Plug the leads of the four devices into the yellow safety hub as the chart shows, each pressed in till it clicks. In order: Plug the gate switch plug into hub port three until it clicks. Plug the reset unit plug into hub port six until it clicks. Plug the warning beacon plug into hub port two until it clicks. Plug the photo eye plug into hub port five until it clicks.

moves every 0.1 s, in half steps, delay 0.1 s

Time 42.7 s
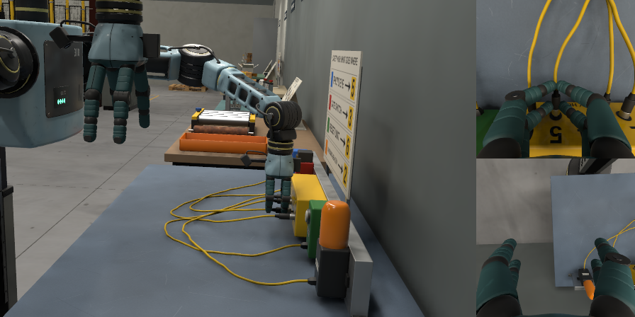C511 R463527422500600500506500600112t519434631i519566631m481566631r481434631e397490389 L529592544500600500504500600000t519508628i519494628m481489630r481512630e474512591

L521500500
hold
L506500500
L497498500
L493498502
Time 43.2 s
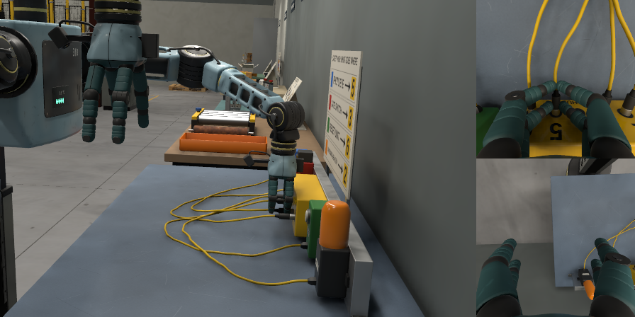C511 R463527422500600500506500600112t519434631i519566631m481566631r481434631e397490389 L531592544500600500504500600000t519508628i519494628m481490630r481512630e475513590

L490498502
hold
L492498501
hold
hold
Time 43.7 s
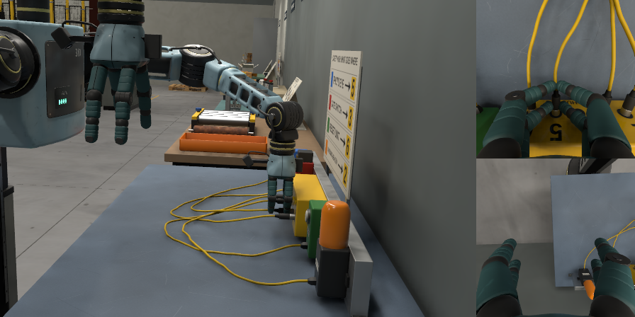C511 R463527422500600500506500600112t519434631i519566631m481566631r481434631e397490389 L530592544501600500504500600000t519508628i519494628m481489630r481512630e474512591

L496498499t500475484i500535471m500540468r500459468
L497498500t500484491i500525482m500530480r500469480
L498498499t500504500i500501498m500505496r500494496
Lt500518502i500481502m500485501r500514501
L497498500t500520502i500478502m500482501r500517501
L497496500t500517502i500478503m500480502r500518501
L496488502t500507501i500489502m500490501r500509501
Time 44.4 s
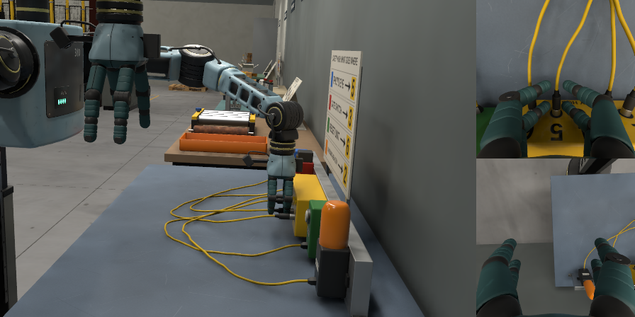C511 R463527422500600500506500600112t519434631i519566631m481566631r481434631e397490389 L530592544500600500504500600031t519525631i519478630m481477631r481524631e474513591

L493476502t500501500i500497500r500502500
L489456501t500499500
L480436501i500501500m500496500
L462418504m500499500
L444408504m500501500
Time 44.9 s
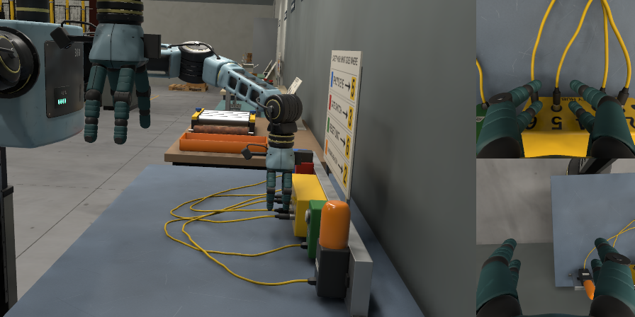C511 R463527422500600500506500600112t519434631i519566631m481566631r481434631e397490389 L529585544501600500504500600040t519528631i519472631m481470631r481529631e473508594

L425408507
L411412508
L403418509
L401422507
L413432506
